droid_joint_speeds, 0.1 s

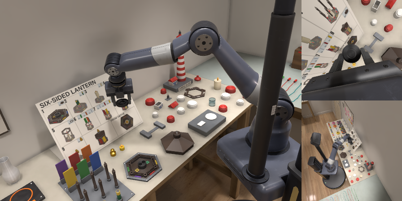R joints -61 49 51 -19 75 78, 418 492 189, 33 -7 -94, -22 -98 0, 55. Torso joints 526. Base. Camera -552 655 772, 82 -25 -52, -34 -94 -8

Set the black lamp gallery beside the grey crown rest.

[0.00, 0.02, -0.03, 0.00, 0.01, 0.00, 0.58, 0.000, 0.088, -0.157, 0.00]
